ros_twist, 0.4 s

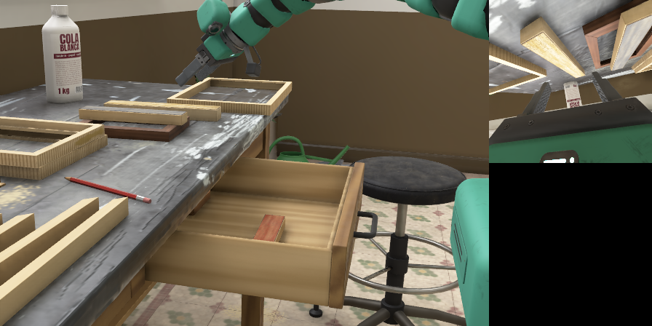R 557 706 242, 12 73 -67, -98 17 1, 79. Camera -686 281 432, 93 23 -28, 24 -97 2

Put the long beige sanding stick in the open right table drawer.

twist: {linear: {x: 0.037, y: -0.008, z: -0.027}, angular: {x: 0.00, y: -0.02, z: -0.07}}
gripper: {position: 0.079}
